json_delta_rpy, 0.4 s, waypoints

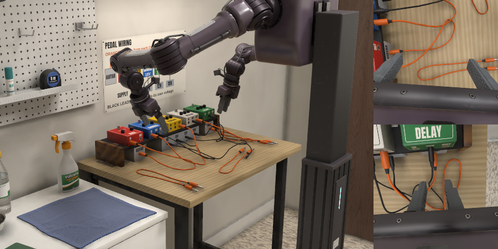R 507 -241 130, 30 0 -95, 0 -100 0, 30. L 445 264 182, -10 -46 -88, -98 21 0, 110. Base. Camera -833 1639 741, 61 -74 -28, -77 -64 1

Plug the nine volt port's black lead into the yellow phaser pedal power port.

{"right": {"position": {"x": 22.0, "y": 1.4, "z": -97.5}, "rotation": {"roll": 0.3, "pitch": -0.2, "yaw": 0.0}, "grip": 0.32}, "left": {"position": {"x": 0.0, "y": 0.1, "z": -0.1}}}
